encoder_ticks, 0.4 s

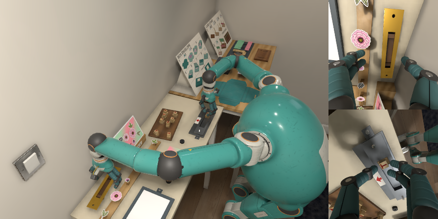R joints 95 69 -58 131 95 -95 -75, 380 -161 49, -4 1 -100, -93 36 4, 23, tips 0 -21 145, 12 23 147, -12 16 145. L joints 116 84 -98 65 -72 81 14, 581 500 76, 3 1 -100, 98 18 4, 82, tips 0 50 145, 12 -49 147, -12 -49 147. Torso joints 385. Base. Camera 23 935 976, 40 -67 -62, -87 -49 -3
3127,2831,1393,3535,3128,969,1190,23,0,-21,145,12,23,147,-12,16,145,3372,3007,934,2789,1230,2968,2206,82,0,50,145,12,-49,147,-12,-49,147,385,0,0,2048

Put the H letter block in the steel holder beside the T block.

3214,2724,1388,3436,3154,925,1373,40,0,-29,145,12,28,147,-12,28,147,3372,3006,934,2787,1230,2968,2206,82,0,51,145,12,-48,146,-12,-48,146,385,0,0,2048
